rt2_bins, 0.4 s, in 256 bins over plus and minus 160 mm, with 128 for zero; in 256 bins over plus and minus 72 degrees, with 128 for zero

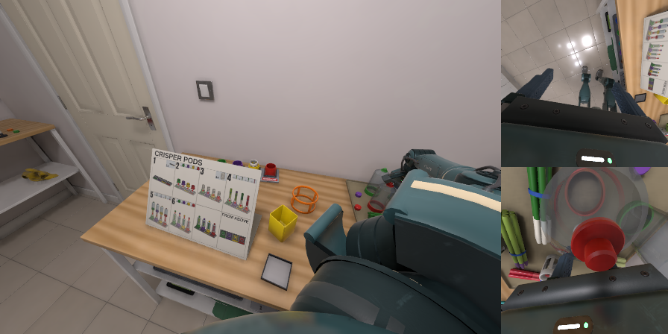R 57 -834 62, -10 -18 -98, 89 -46 0, 42. L 473 236 385, 0 0 -100, 0 -100 0, 110. Base. Head -41 36. Camera 95 -58 570, 61 -53 -58, -66 -75 0

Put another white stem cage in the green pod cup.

0 128 128 151 128 128 128 169 128 128 128 128 128 128 0 128 128 128 128 128
